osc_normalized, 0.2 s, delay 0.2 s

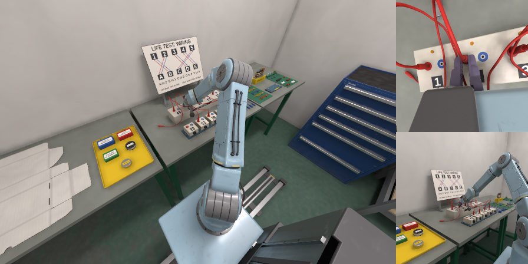R 666 -241 947, 72 -1 -69, -1 -100 1, 11. Base. Camera 3 138 1497, 54 -40 -74, -60 -80 0

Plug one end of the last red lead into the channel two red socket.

[0.000, 0.000, -0.035, 0.000, 0.000, 0.000, 1.00, 0.000, 0.000, 0.000]
